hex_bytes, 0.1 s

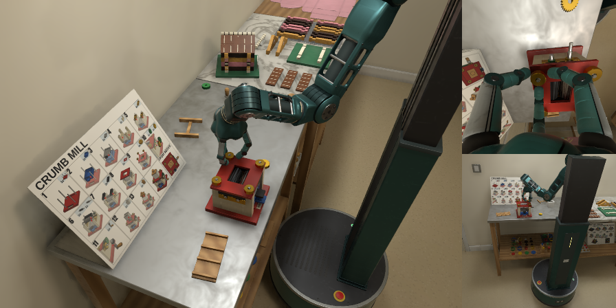R -7 707 737, 0 100 0, 57 0 -82, 35, tips 0 -26 153, 22 13 153, -22 13 153. Base. Camera 1700, 0 69 72, 100 0 0

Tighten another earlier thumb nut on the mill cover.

7FC7FC801800803617C3F800800800800800800800800800800800800
